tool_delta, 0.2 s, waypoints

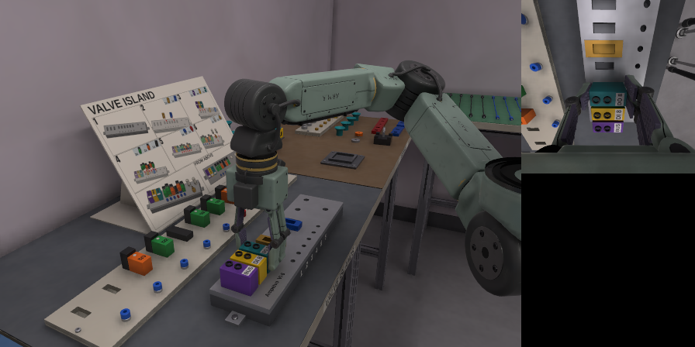R -10 365 551, 0 100 0, 89 0 -46, 53. Base. Camera 425, -1 38 93, 100 2 0

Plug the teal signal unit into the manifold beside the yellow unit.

R500500509500500500492 B500500500
